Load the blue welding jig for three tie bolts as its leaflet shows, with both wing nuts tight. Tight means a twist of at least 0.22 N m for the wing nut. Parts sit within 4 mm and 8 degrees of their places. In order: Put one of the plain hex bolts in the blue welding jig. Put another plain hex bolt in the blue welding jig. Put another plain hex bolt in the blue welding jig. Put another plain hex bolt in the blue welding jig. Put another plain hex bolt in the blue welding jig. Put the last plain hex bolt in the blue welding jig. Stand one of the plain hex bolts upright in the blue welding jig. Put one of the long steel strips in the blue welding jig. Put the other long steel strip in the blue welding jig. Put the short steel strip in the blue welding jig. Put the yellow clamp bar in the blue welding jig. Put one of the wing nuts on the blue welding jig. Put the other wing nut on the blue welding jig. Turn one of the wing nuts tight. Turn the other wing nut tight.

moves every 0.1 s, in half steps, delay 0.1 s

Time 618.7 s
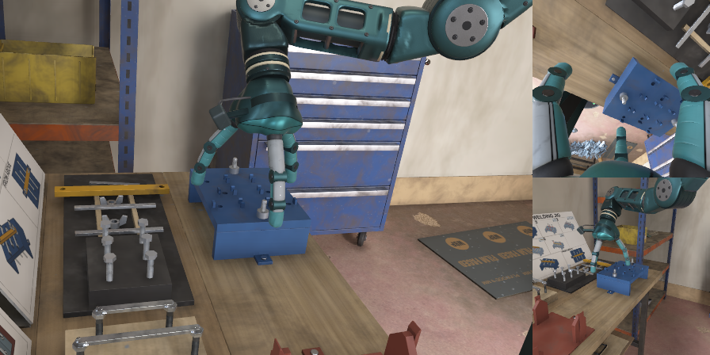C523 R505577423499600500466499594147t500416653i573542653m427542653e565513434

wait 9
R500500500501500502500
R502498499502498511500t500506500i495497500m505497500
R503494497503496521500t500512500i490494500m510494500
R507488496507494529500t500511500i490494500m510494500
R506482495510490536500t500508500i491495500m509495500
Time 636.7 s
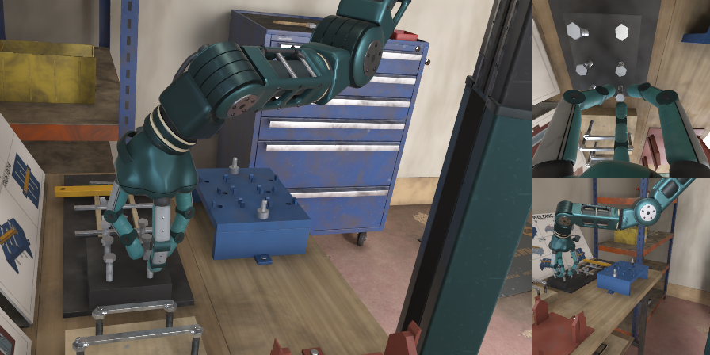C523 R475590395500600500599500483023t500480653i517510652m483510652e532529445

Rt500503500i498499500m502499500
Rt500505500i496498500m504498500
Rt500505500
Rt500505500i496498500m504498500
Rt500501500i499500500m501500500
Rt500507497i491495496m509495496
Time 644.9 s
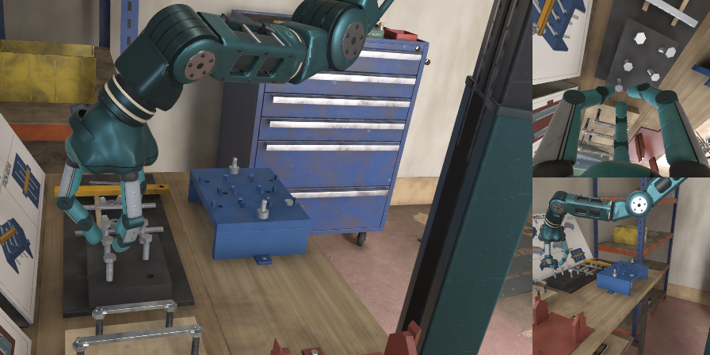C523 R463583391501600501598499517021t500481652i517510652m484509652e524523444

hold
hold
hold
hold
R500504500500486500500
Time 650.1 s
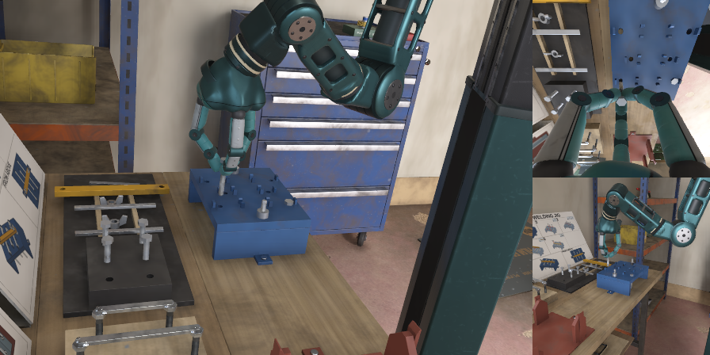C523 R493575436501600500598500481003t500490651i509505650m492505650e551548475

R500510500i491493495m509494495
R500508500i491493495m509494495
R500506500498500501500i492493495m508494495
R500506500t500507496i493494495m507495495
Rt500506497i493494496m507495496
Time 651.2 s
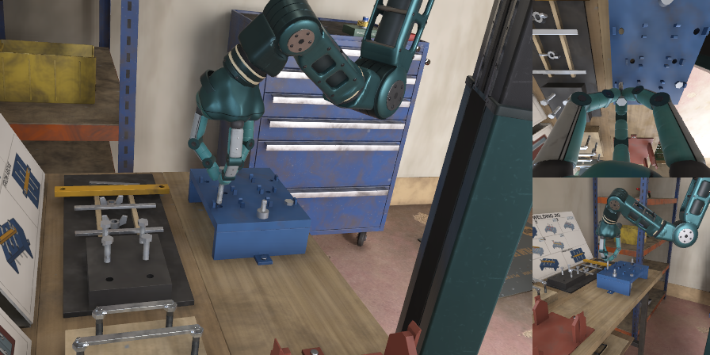C523 R493578436500600500598500481003t500490651i509505651m492505651e552548476

R500526500i493494496m507495496
R501536502t500508496i491493495m509493495
R501536502t500509495i490492494m510493494
R501530502t500507497i493494496m507495496
Rt500502499i498498499m502498499
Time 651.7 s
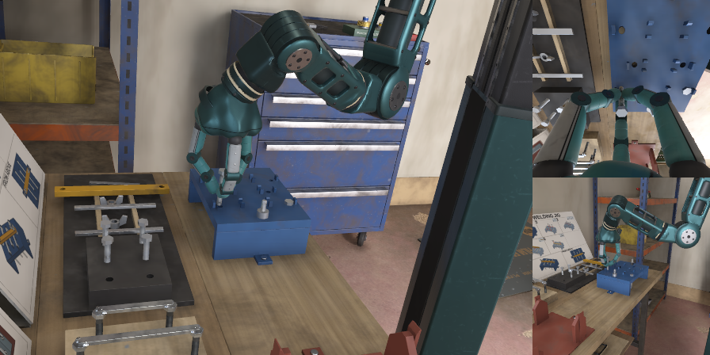C523 R493585436500600500598500481002t500491650i509505650m492505650e554548477

Rt500499500i501500500m499500500
R503508500t500499500i501501500m499501500
Rt500498500i502501500m498501500
R500502500t500497500i502501500m498501500
Rt500495500i503502500m497502500
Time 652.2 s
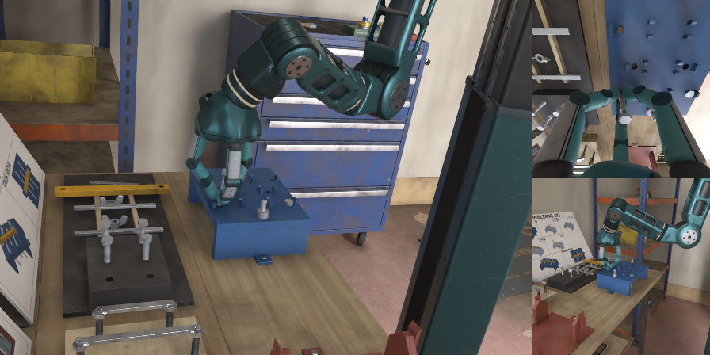C523 R493586436500600500598500481007t500489650i511506651m490506651e554549478

hold
Rt500496501i502501500m497502500
Ri502501501m497502501
R500498500t500498501i503502501m497502501
R500488500500498500500t500498501i503502501
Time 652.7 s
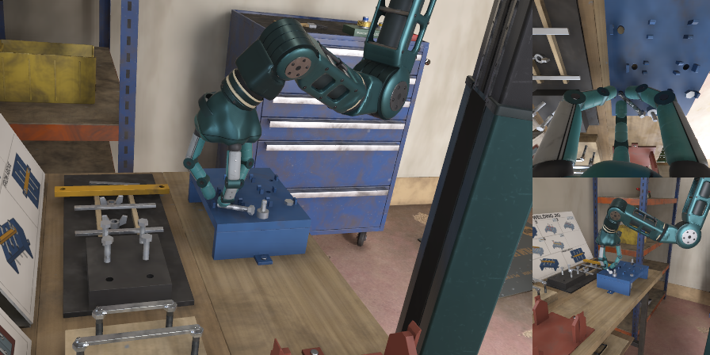C523 R493587436500600500598500481016t500483651i514508651m486508651e554549478

R497476497500494500500t500498501i502501501m498501501
R487464482500490500500i501501501
R476460463500486500500
R459472441500482500500
R449492423502482499500
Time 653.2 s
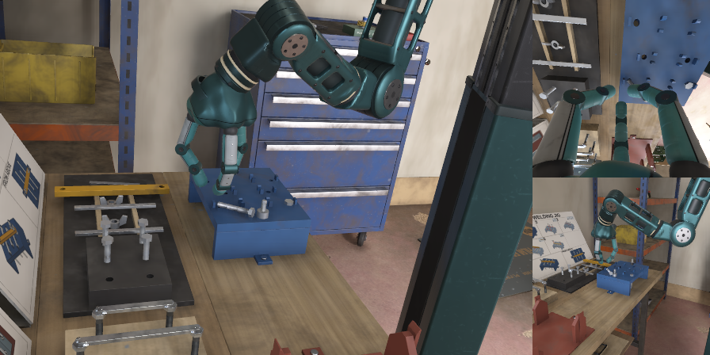C523 R489579431500600500599500489021t500481652i517510652m484509652e550547474

R442500415500482500500
R443502417498482501500
R449506423498484501500
R456510435498486501500
R470516457
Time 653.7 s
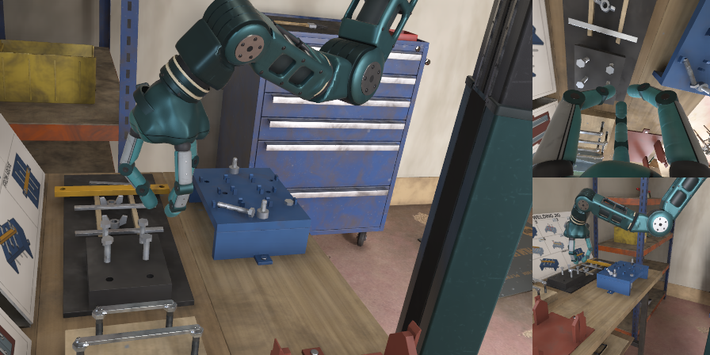C523 R475580409501600501600499505021t500481652i517510652m484509652e536539458

R486518478498496501500
R495512491
R499504498
hold
hold
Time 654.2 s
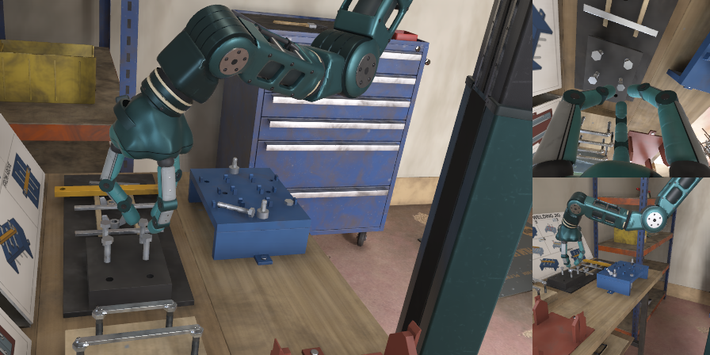C523 R472582405500600500600500509021t500481652i517510652m484509652e533535454

R500508500500498500500
R500516500
R498522501500498500500
R498522501498498501500
R500520500
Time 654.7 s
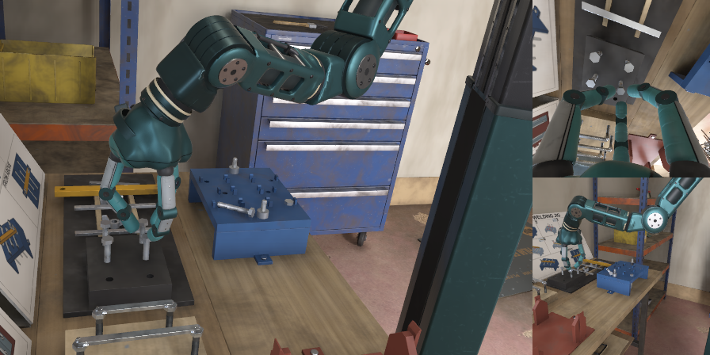C523 R471586405500600500599500510021t500481652i517510652m484509652e533536455

R500514500
R500512500
R500512500
hold
hold
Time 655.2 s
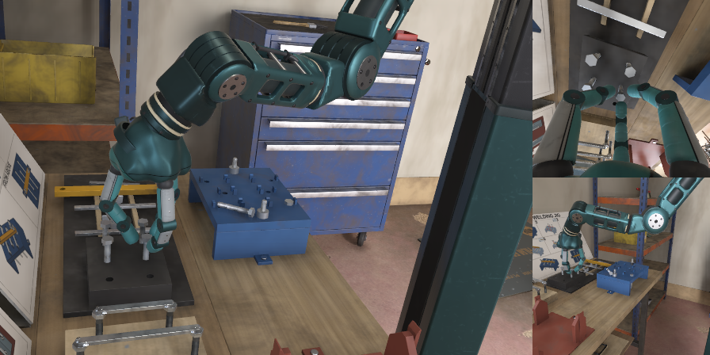C523 R471590405500600500599500510021t500481652i517510652m484509652e534536455

Rt500502500i498499500m502499500
Rt500504500i496498500m504498500
Rt500504500i496497500
Rt500504500i495497500m504498500
Rt500502499i496498498m503498498
Rt500510496i487492493m513492493
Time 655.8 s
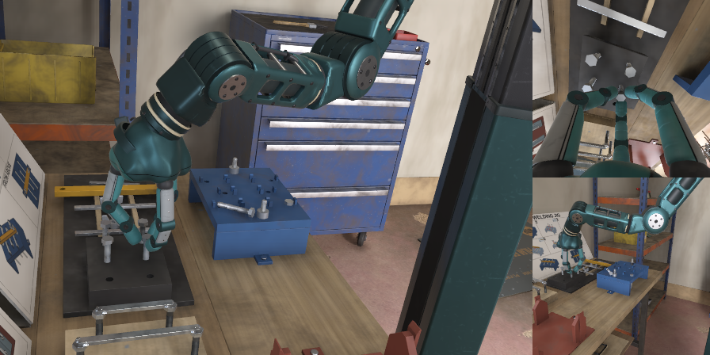C523 R471590405500600500599500510012t500485652i513507653m487507652e534536455

Rt500516492i480489487m520488487
Rt500518490i478487485m522487485
R500498500t500516490i479488485m520488486
R500488500t500515491i481489486m519489487
R500476500500502500500t500514492i481489487m518489488
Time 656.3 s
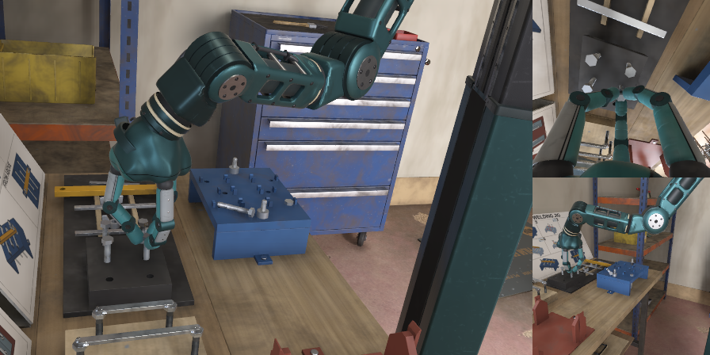C523 R471590405500600500599500510007t500488651i510506651m490506651e534536455

R500456500500504500500m519489487
R501438502500506500500t500515492m520488487
R507428508500508500500
R514430519502510499500
R530444537502510499500
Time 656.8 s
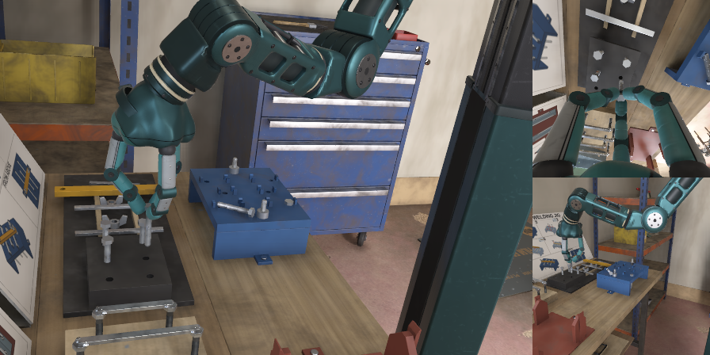C523 R472577406499600499600501506007t500488651i510506651m490506651e533535454

R545460554502512499500
R556478568502512499500m519489488
R561494576500510497500
R564504579502510499500i482489488m518489488
R564504579502510499500
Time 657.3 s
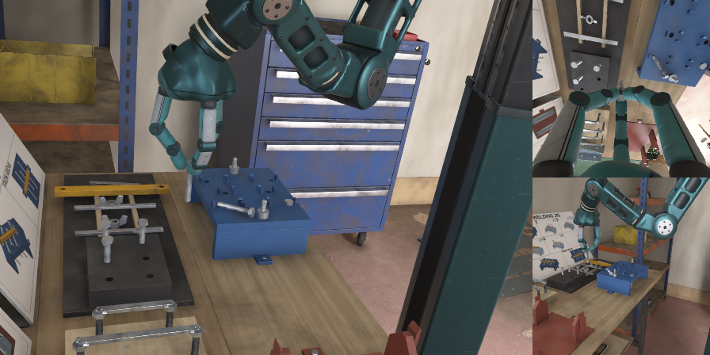C523 R484567420500600499600500496007t500488651i510506651m490506651e541542463

R564504579502510499500
R564504579502510499500
R564504579502510499500t500514492i483490488m518489488
R563504578502510499500
R556506570502510499500
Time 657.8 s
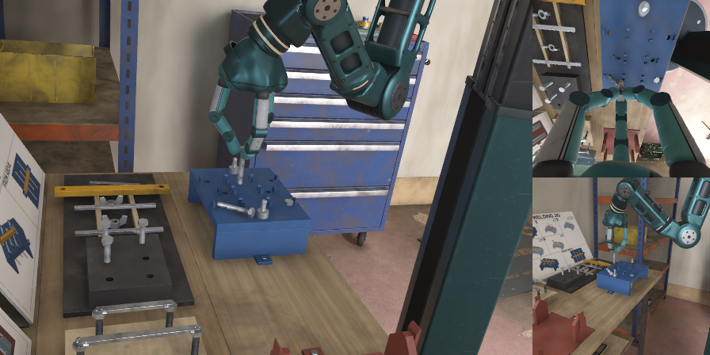C523 R502568441499600499599500487007t500488651i510506651m490506651e556549479

R547508557502508499500
R530512535
R513516515502502499500
R504512505
hold
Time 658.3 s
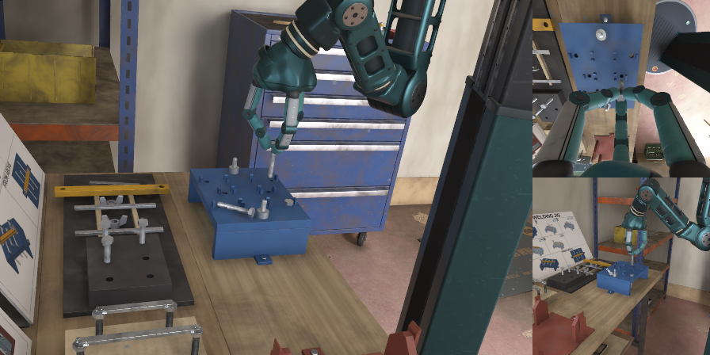C523 R512570454500600499598500481007t500488651i510506651m490506651e566550491

hold
hold
R500508500
R500518500
R499520498
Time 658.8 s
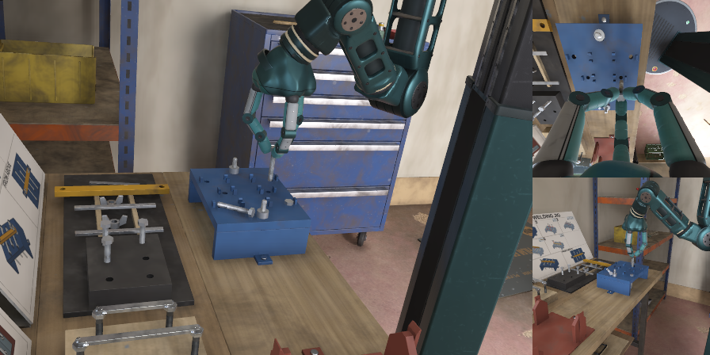C523 R512572454500600500598500481007t500488651i510506651m490506651e567550491

R499518498
R500514500
R500512500
R500508500
R500508500
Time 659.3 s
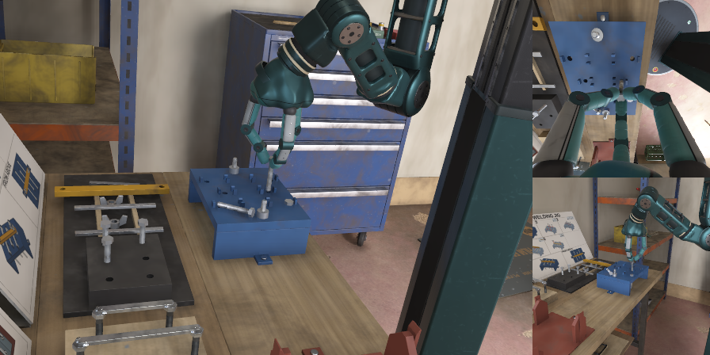C523 R512577454500600500598500481007t500488651i510506651m490506651e568550493

R500508500t500515492i483489489m519489487
R500508500
hold
hold
hold
R500508500t500514492i483489489m518489488
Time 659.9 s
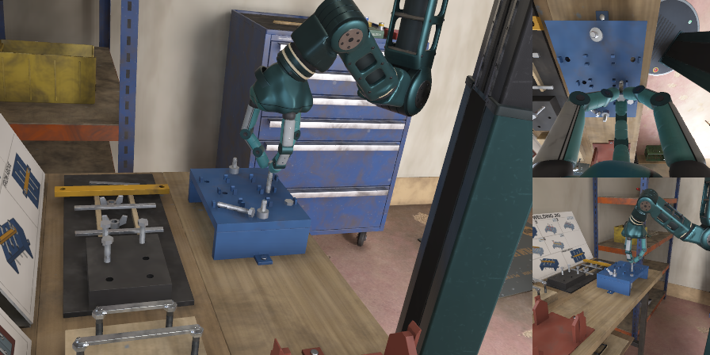C523 R512578454500600500598500481007t500488651i510506651m490506651e569550494

R500518500
R500528500
R500532500
R501528502
R501522502t500511494i487492492m514491491
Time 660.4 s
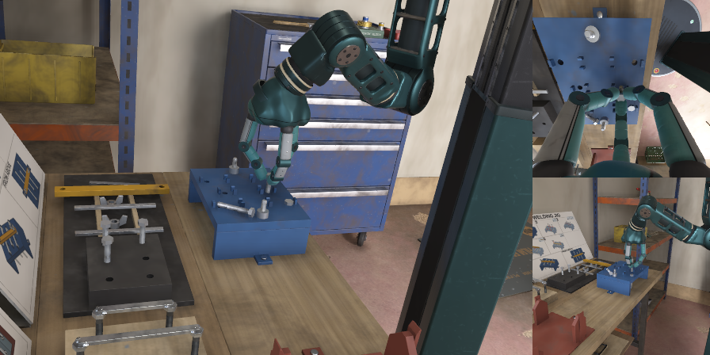C523 R512584454500600500598500481007t500488651i510506651m490506651e571550496

R500512500t500504498i495497497m505497497
Rt500499500i501500500m499500500
Rt500498500i501501500
Rt500498500i502501500m499500499
Rt500497500i502501500m499501499
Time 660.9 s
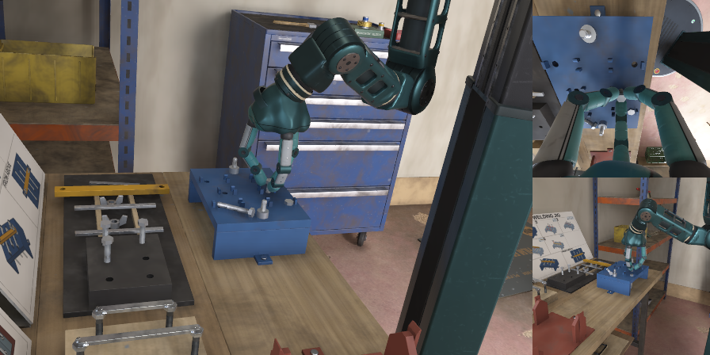C523 R512586454500600500598500481010t500487651i511507651m488507652e572550497

Rt500495501i503502501m498501500
Rt500494501i504502501m498501500
hold
R500490500t500495502i504502501
R496476498500498500500i501501500
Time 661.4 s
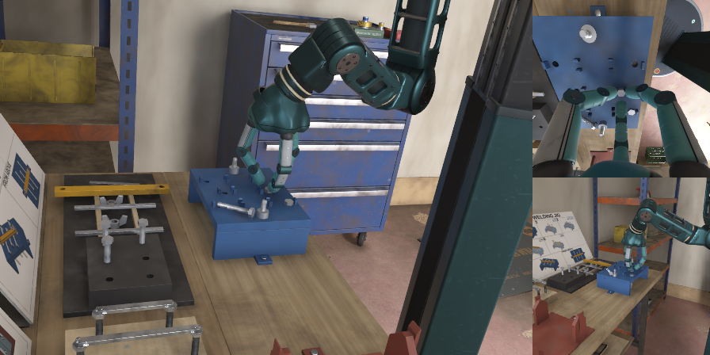C523 R512586454500600500598500481017t500483650i515508652m485508651e572550497

R481462482500496500500t500499501i501501500m499501500
R466460464500496500500m498501500
R447474445500496500500i501501501m498501501
R432492432500494500500
R426500424500494500500
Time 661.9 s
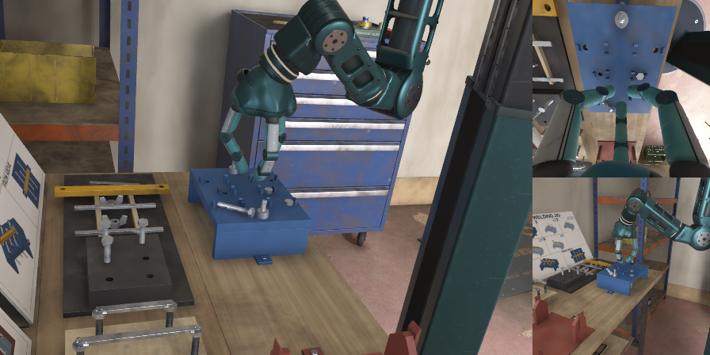C523 R503578445500600500599500484021t500481652i517510652m484509652e563550487

R426500424500496500500
R427500426500496500500
R427500426498494501500
R427500426498494501500
R427500426498496501500
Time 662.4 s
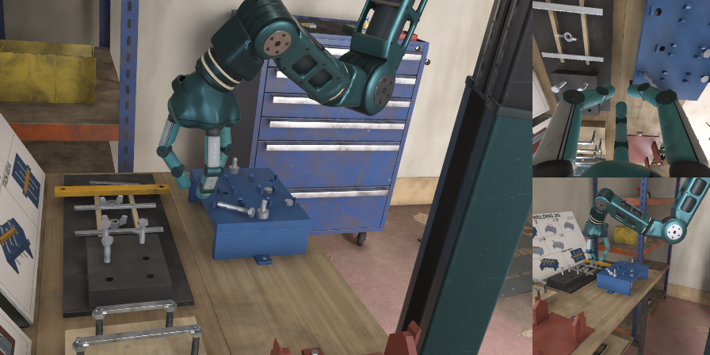C523 R483579424501600500599499489022t500481652i517510653m483510652e545545469

R426500424498496501500
R427500426498494501500
R432504432
R442510439498496501500
R460516458
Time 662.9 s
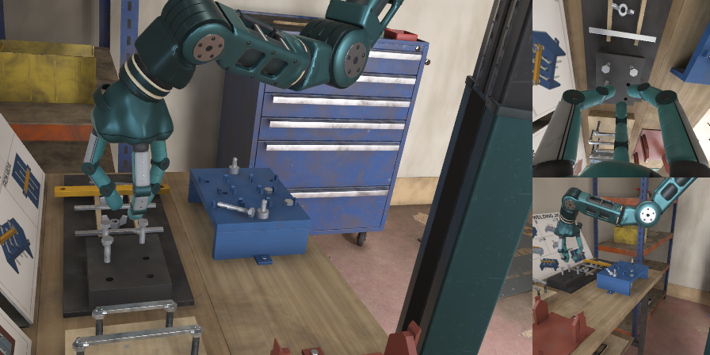C523 R464580405501600501600499493022t500481652i517510653m483510652e528531452

R479518479
R495514494
R500504500
hold
R500500500
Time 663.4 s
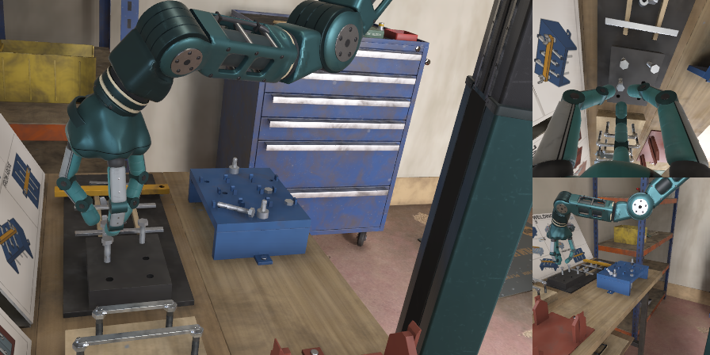C523 R460582401501600500600499494022t500481652i517510653m483510652e523525447

R500502500i499499500
R500508500i499500500
R500516500
R500520500500498503500
R500520500
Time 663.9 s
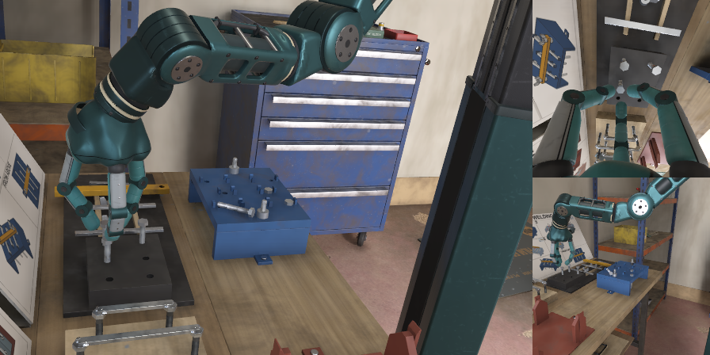C523 R459585401500600500600500494022t500481652i516509653m483510652e523525447

R501520502500500500500
R500516500
R499512498
R500510500
R500506500
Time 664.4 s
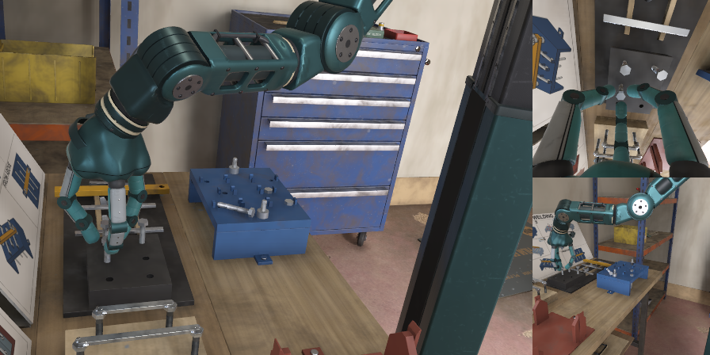C523 R459589401500600500600500495022t500481652i516509653m483510652e523525447

hold
hold
Rt500502500i497499500m502499500
Rt500504500i496497500m504498500
Rt500504500i495497500
Rt500504500m504498500
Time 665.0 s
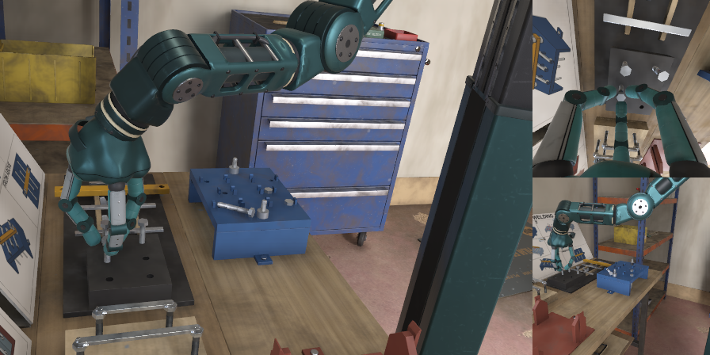C523 R459590401500600500600500495016t500483652i514508653m485508652e523525447

Rt500501500i497498499m503498499
Rt500509496i487493493m512493493
Rt500517491i479488485m521488486
Rt500518490i478487484m522487485
R500498500t500516491i479488485m521488486
R500488500i480489486m520489487
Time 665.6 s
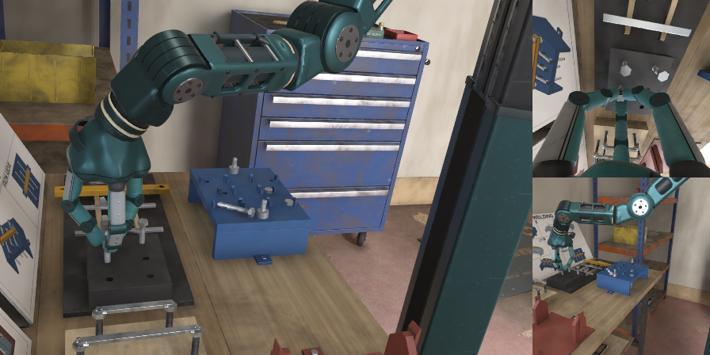C523 R459590401500600500600500495007t500487651i509505651m489506651e523525447

R500472500i481489487
R501450502500502500500t500515492m519489488
R503432503500504500500
R508426512500504500500
R518430524500506500500
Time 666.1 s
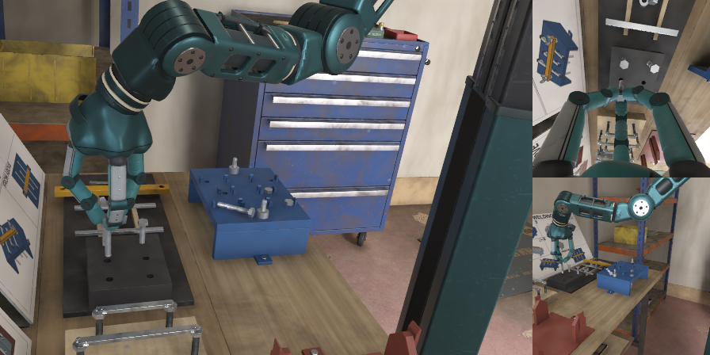C523 R460580401499600500600501493007t500487651i509505651m489506651e524526447

R534448548502506499500
R548466567502506499500t500514492i482489488m518489488
R558486582502506499500
R562498586502506499500
R564504588502506499500
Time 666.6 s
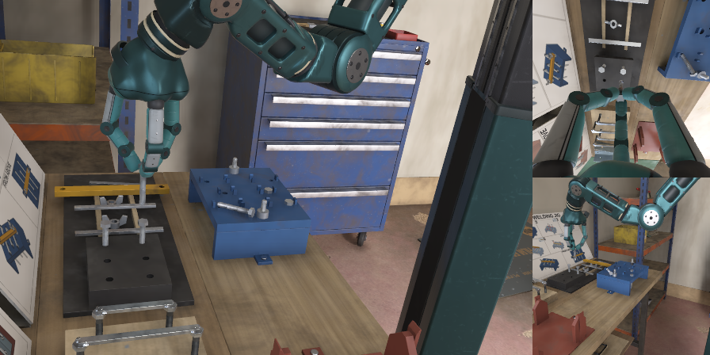C523 R470567415499600499599501488007t500487651i509505651m489506651e531535456

R562506586502506499500
R564506588
R562504586502504499500
R556504579502506499500
R547508566
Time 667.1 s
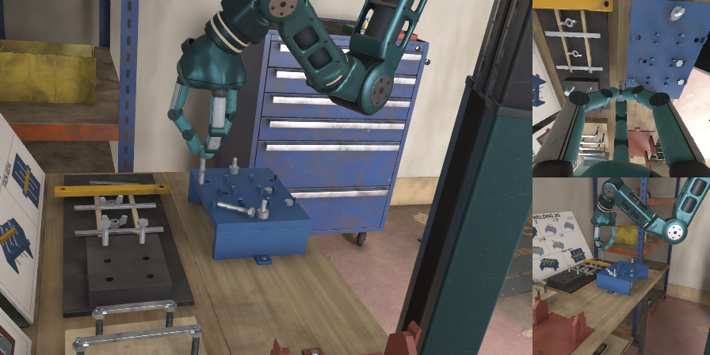C523 R487568438499600499599501483007t500487651i509505651m489506651e546546473

R530514543502502499500
R516518521
R505512506
hold
hold
